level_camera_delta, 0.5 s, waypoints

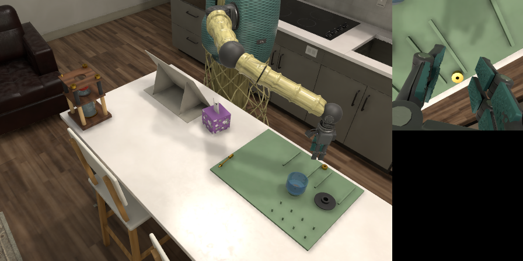R 559 1115 1077, 0 100 1, 14 -1 99, 44. Base. Camera 1250, 0 67 74, 100 -1 0

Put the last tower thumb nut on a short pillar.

R565537511498476500500 B500500500
